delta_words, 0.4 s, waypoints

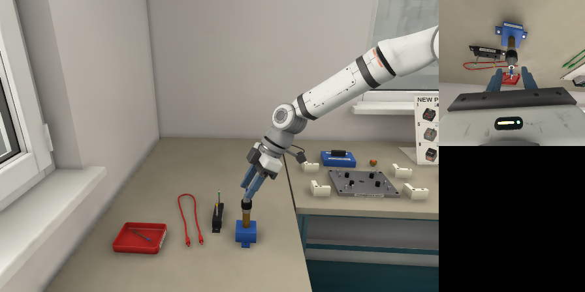R 71 442 754, -47 88 -4, 17 4 -99, 41. Camera 603, -1 38 92, 100 2 0

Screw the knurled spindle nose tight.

R left 1 down 25 away 1 tipaway 8 ccw 18 tipright 17 open 2
